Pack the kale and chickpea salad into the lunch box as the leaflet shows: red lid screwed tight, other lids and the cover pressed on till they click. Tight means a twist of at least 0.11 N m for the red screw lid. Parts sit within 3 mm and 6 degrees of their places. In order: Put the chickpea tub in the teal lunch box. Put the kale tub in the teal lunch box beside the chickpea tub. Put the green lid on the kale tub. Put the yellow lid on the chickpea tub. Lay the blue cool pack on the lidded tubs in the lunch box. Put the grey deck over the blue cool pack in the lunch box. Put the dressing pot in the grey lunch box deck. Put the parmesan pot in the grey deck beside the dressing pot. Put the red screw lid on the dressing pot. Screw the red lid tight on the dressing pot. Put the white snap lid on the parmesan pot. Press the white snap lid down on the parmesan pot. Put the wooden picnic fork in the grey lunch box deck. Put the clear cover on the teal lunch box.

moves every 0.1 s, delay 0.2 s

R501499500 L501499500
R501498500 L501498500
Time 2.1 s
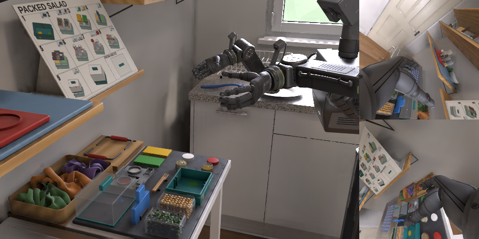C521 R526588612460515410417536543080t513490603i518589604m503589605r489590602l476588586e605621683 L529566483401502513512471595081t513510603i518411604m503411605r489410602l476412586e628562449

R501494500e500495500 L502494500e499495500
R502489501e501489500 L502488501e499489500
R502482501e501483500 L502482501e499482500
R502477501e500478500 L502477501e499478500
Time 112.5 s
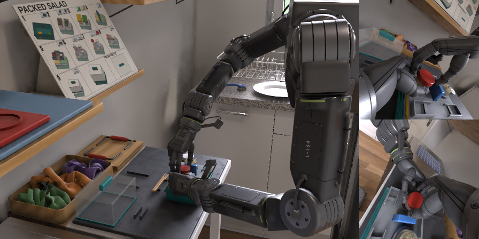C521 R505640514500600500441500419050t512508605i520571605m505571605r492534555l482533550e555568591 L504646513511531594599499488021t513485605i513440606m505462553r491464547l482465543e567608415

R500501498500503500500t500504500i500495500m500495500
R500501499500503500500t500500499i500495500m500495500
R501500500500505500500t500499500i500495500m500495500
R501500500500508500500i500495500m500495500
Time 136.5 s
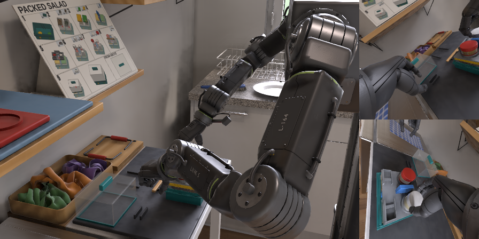C521 R510640533500600500411500454037t513515605i520565606m505564605r491536547l482535543e574569598 L487633474495596526576521439012t513478604i513444605m505464563r492466556l482467550e537582380

R501496500t500499500i500502500m500502500 L500509548497492494500
R501488501t500498500i500502500m500502500 L500512557496490493500e489533562
R502480505500500501500t500498500i500503500m500503500 L500513560496489492500e489528568
R506477518502500504500t500495500i500505500m500504500r500499502l500500501 L500513560496489492500e491523571
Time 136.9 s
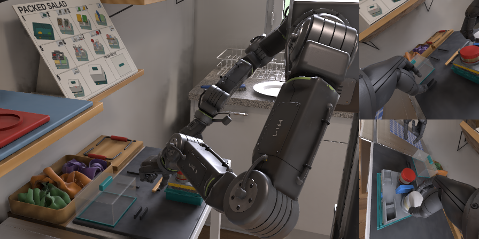C521 R510640533500600500411500455041t513513605i520566606m505566605r491536547l482535543e574568599 L486635484498597524581516443012t513478604i513444605m505464563r492466556l482467550e535590390

R511480532505501508500i500504500r500499503l500498504 L500513560496489492500e493517572
R515488545507502511500i500502500l500499503 L501513560495489493500
R518495552508502512500t499499500r500499505l501498504 L500514559496489493500
R518500555508502513500l501499503 L500521553496490494500
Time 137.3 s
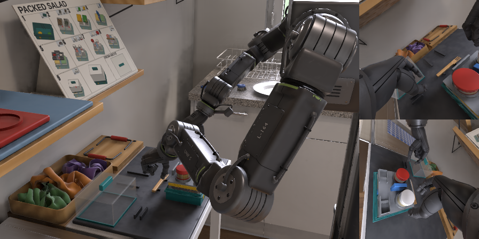C521 R511633539496600503411498455049t513509605i520571606m505570605r491535549l481535544e579563602 L486640505506598520589504454012t513478604i513444605m505464563r492466556l482467550e532599415

R518502555508501513500r500499504l501499503 L500528544497492495500
R517503553508501513500r500500502 L500529528498495497500
R516502549508501512500i500499500r500500502l500500501 L501525513
R513502539507501509500 L501515502
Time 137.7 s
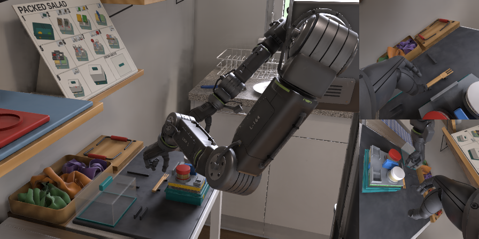C521 R517632559480597512411487457050t512508605i520571606m505570605r491534554l482533549e594554607 L486647525512598515594494465012t513478604i513444605m505464563r492466556l482467550e531600439

R510501527505501507500 L501507498
R506500514
R503500506 L500500499
hold
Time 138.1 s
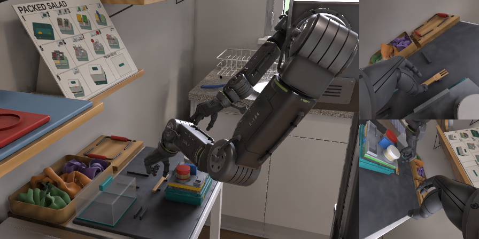C521 R521633574469593520412480456050t512508605i520570606m505570605r491534556l482533550e601547608 L486654529513598515594493467012t513478604i513444605m505464563r492466556l482467550e532600445

hold
hold
hold
hold
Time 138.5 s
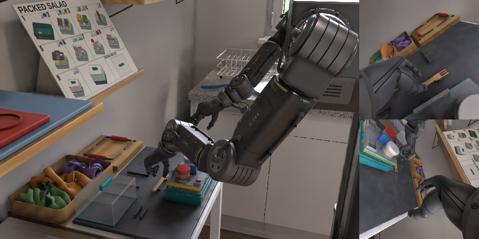C521 R521633576467592521413479456050t512508605i520570606m505570605r491534556l482533550e602547608 L486654529513598515594493467012t513478604i513444605m505464563r492466556l482467550e532600445

R500499498 L501499498
R500499498
L500499498
R501499498
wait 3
Ri499501500m500499500
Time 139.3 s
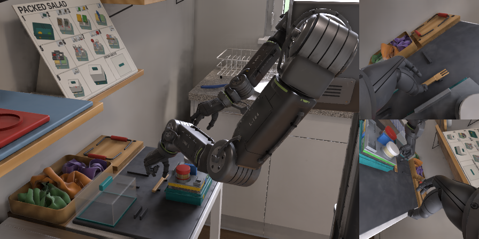C521 R521633576467592521413479456050t512508605i520570606m505570605r491534556l482533550e602547608 L485654528513598515594493467012t513478604i513444605m505464563r492466556l482467550e532600445

Rt500496500i498506500m499491498
Rt500489500i495512500m499473483
Rt500484499i495516498m500469467
Rt501486499i495512498m500479463
Rm501492476
Rt500497499m501499491
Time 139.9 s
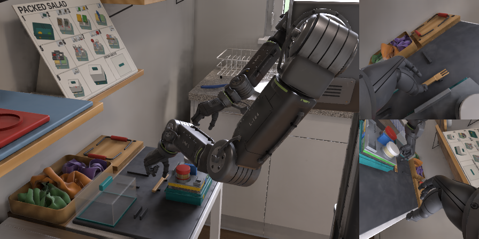C521 R521633576467592521413479456053t512497605i516582606m504544588r491534556l482533550e602547608 L485654528513598515594493467012t513478604i513444605m505464563r492466556l482467550e532600445

Rm500499496
Rm500500498
L501504499
L501512499
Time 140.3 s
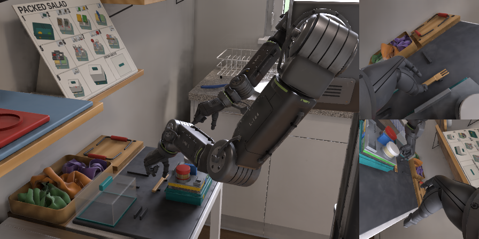C521 R521633576467592521413479456060t513490603i513589604m505537563r491534556l482533550e602547608 L485654528513598515594493467012t513478604i513444605m505464563r492466556l482467550e532600445

L502518498
L501520498
L501516498
hold
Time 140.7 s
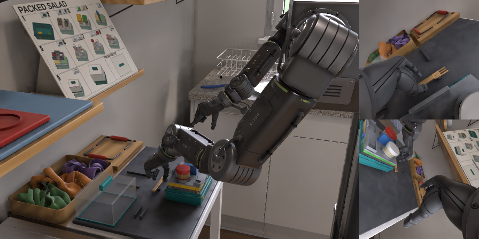C521 R521633576467592521413479456061t513489603i513589604m505537562r491534556l482533550e602547608 L486659528513598515594493467012t513478604i513444605m505464563r492466556l482467550e533600446

L501503499
hold
hold
hold
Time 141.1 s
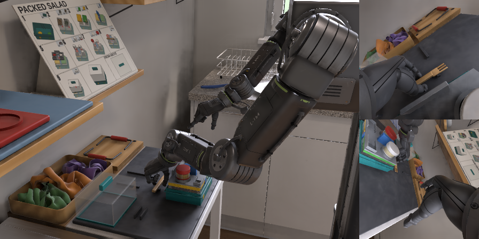C521 R521633576467592521413479456061t513489603i513589604m505537562r491534556l482533550e602547608 L486662528513598515594493467012t513478604i513444605m505464563r492466556l482467550e534600447

Rt500509501i499496501 Lt500495500i500505500
hold
Rt500507501i500497501 Li501505500
Rt500501501i500495501 Lt500496500i501505500
Rt500505501i500493502m500500499r500500499 Li501505500
Rt500501500i500498500m500499500r501500500 Lt500496500i500505500
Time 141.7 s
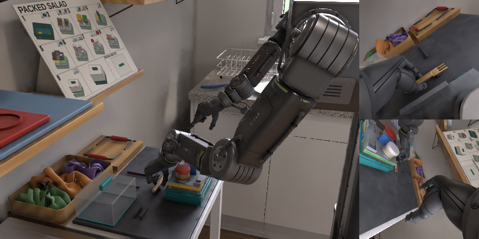C521 R521633576467592521413479456050t513498604i512585605m505537562r491534556l482533550e602547608 L486662528513598515594493467005t513474604i513448605m505464563r492466556l482467550e534600447

Rm500499500 Lt500497499i500504499m500500499l500500499
Rt500503501i500496501m500500499r500500499l500500499 Lt501492498i501508497m500500498r500500498l500500498
Rt500509501i500492501m500500497r500500497l501500498 Lt501489496i502511495m500500497l501500498
Rt500510501i500492501 Lr500500497l501500498
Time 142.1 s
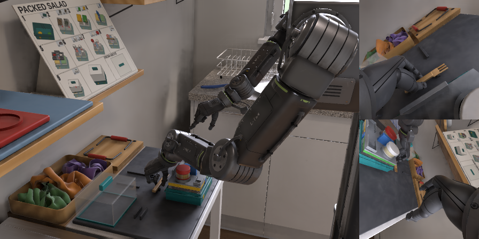C521 R521633576467592521413479456045t513500605i512579607m505536562r492534555l482533550e602547608 L486662528513598515594493467003t513472605i513451606m505464563r492466556l482467550e534600447

Rm500500497r500500498l501501498 Lt501487496i502512496m500500497l501499498
Rt500504500i500497500m500500497r500500498l500500498 Lr500500498
Rr500500498l500500498 Lm500500497r500500498l500500498
Rt500489499i500512498m500500504r500500503l500500503
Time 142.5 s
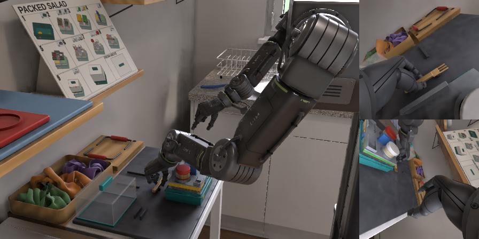C521 R521633576467592521413479456032t513509606i513571608m505536559r492534553l483533548e602547608 L486662528513598515594493467001t513472604i513452605m505463559r492466553l482467548e534600447

Rt500491499i500512498l500500504 Lm500500497r500500498l500500498
Rt500498499i500504499m500501503r499500502l500500502
Rt500508500i500493501m500500498r499500498l500500498 Lm500500498r500500498l500499498
Rt500509500i500491501
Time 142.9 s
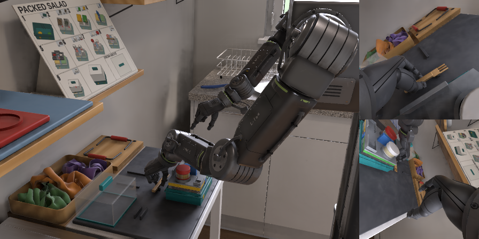C521 R521633576467592521413479456042t513503606i512579607m505536561r492533554l482533549e602547608 L486662528513598515594493467001t513471604i513452606m505463556r492466551l482467545e534600447

Rt500493500i500504499m500500502r500500502l500500501 Lm500499498r500499498
Rt500489499r500500502l500500501
Rt500490499l500500501
Rr500500501l500500501
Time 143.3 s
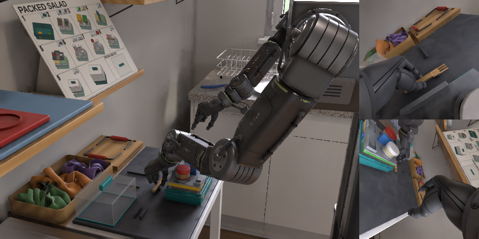C521 R521633576467592521413479456033t513508605i513573607m505536560r491533553l482533548e602547608 L486662528513598515594493467001t513471604i513452606m505463554r492466549l482466544e534600447

hold
hold
Lr500499499l500499499
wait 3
R498498495501499500500 L501494499
R492496489501497500500 L501484499e495499495
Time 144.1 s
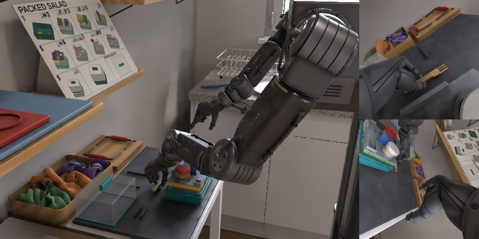C521 R521633576467592521413479456047t513498604i512580606m505537563r491533555l482533550e602547608 L486662528513598515594493467002t513471604i513452606m505462553r492464547l482465543e534600447

R482496479502495499500 L503470498e494499490
R472498468502492499500e476520498 L506456496e495500487
R465499459503489498500 L514449494501499501500e499502484
R460500455503487498500 L523447491501499502500
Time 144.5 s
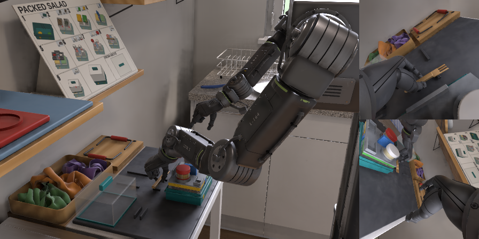C521 R518632573467592521414480454047t513498604i512580606m505537563r491533555l482533550e600549607 L486657528512598515594493468002t513471604i513452606m506462553r492464547l482465543e533600445

R459500453503487498500 L535453488501499503500
R459500454504487498500 L545461484501500504500
R460499453504487499500 L553472482501500505500e529514481
R460500454504487499500 L557483481501500505500e553519485
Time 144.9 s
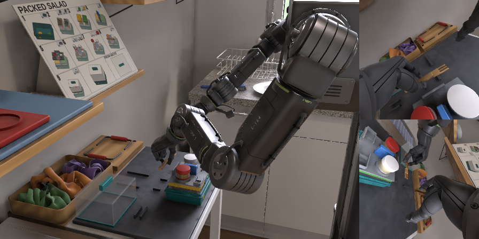C521 R505633558466592519421483441047t513498604i512580606m505537563r491533555l482533550e587558605 L493639526510598516595496468002t513471604i513452606m506462553r492464547l482465543e534602438

R460500454503487498500 L553500481501499505500e561518486
R459500454503487498500 L544520484501499504500e553512484
R459499453503487498500 L531531489500500503500
R458500453503488498500 L517532493
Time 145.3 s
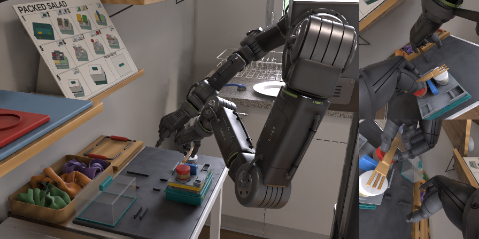C521 R490633542465592518431488429047t513498604i512580606m505537563r491533555l482533550e568563599 L511632520503598518595502469002t513471604i513452606m505462553r492464547l482465543e549607432

R458500454503488498500 L508523497
R459500454503487498500 L503512498
R460500454503487499500e445481455
R461499453503487499500e445475448
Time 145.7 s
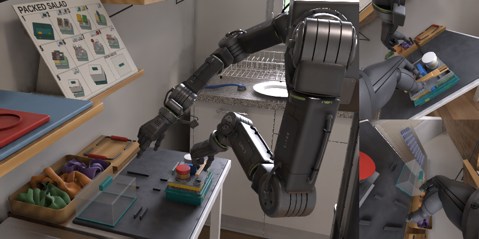C521 R475634525465592516443493418047t513498604i512580606m505537563r491533555l482533550e547563588 L519643518501598518595505469002t513471604i513452606m505462553r492464547l482465543e558609428

R462499455503488499500e449472442
R464499459503489498500e456472438
R467498464503490499500e468483443
R473497472502493500500e482498457
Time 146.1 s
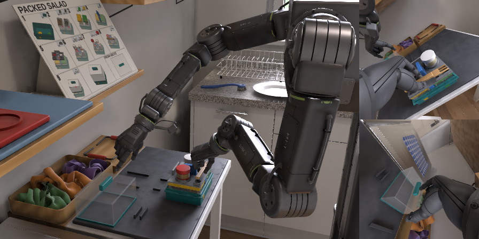C521 R461634508465593514457497410047t513498604i512580606m505537563r491533555l482533550e528555570 L519644517501598518595505469002t513471604i513452606m505462553r492464547l482465543e559609428

R482498480501495500500e494511473
R492499489e499512486
hold
hold
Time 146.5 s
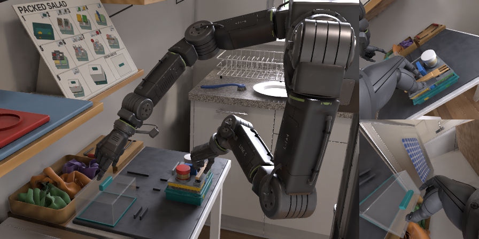C521 R450634497465593513466501406047t513498604i512580606m505537563r491533555l482533550e520552553 L519644517501598518595505469002t513471604i513452606m505462553r492464547l482465543e559609428

hold
hold
hold
hold
R503499500 L501500501
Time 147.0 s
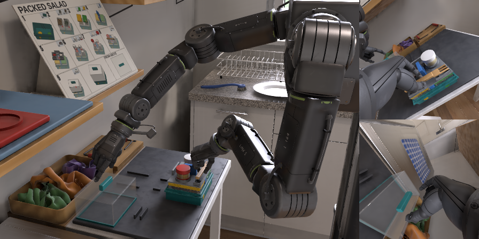C521 R449634496465593513467500406047t513498604i512580606m505537563r491533555l482533550e520554552 L519644517501598518595505469002t513471604i513452606m505462553r492464547l482465543e559609428

hold
hold
R502499500
hold
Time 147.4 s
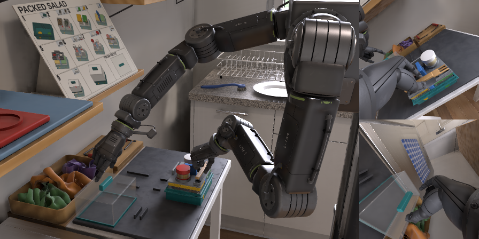C521 R449634496465593513467500406047t513498604i512580606m505537563r491533555l482533550e520553552 L519644518501598518595505469002t513471604i513452606m506462553r492464547l482465543e559609428

hold
R502508499 L501501499502497501500
R503517500500499500500 L501504499503495501500
R503522500 L501508499503495501500
R502520500 L501510499
R502513500 L501507499
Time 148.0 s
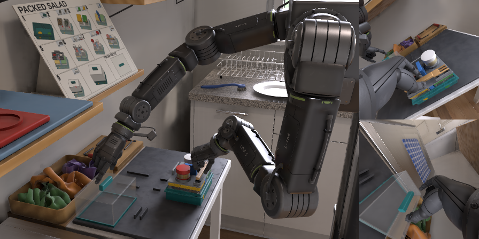C521 R449637496465593512467500406047t513498604i512580606m505537563r491533555l482533550e521556552 L519644518500598520596506472002t513471604i513452606m505462553r492464547l482465543e560609428

hold
hold
L501500500
R501499499
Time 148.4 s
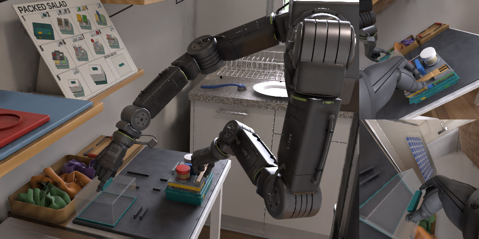C521 R450643497465593512468500405047t513498604i512580606m505537563r491533555l482533550e522562550 L519647517499598521596507474002t513471604i513452606m505462553r492464547l482465543e561609428

hold
hold
Rt500503500i500499500 Lt502491498i502510497
Rt500505500i500496500 L501499500t501497499i501503499
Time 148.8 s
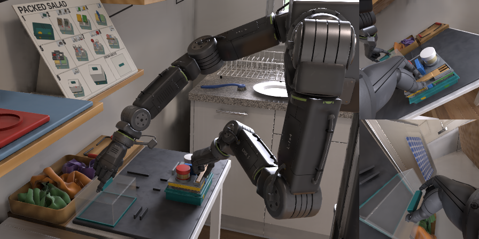C521 R450643497465593512468500405047t513498604i512580606m505537563r491533555l482533550e522562550 L519647517499598521596507474002t512471604i513452606m505462553r492464547l482465543e561609428

R502499500t500505500 L501498500t500501500i500499500
Rt500504500i500497500 L501496500t500501500
Rt500504500i500497500 L501488499t500502500i499498500
Rt500499500i500497500 L500478497500501500500t500502500i499498500
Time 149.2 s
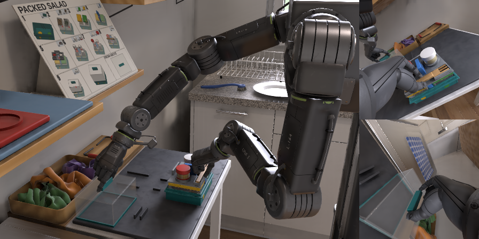C521 R450643497465593512468500405042t513502605i513577606m505537563r491533555l482533550e522562550 L519647517499598521596507474003t513472604i514451606m505462553r492464547l482465543e561609428

Ri500497500 L499467488501504501500t500505500i499494500m500500501r500500501l500501501e490499487
Rt500504500 L496462477503508501500t500504500m500499503r500502503
Rt501513500i501490500m500500498r500501498l501500499 L494469462504513501500t500502500m500501505r500501505l500502504
Rt501521499i501482499m500500497r500500497l501500498 L491480451505517501500i500499499m500501503r500501503l500501503
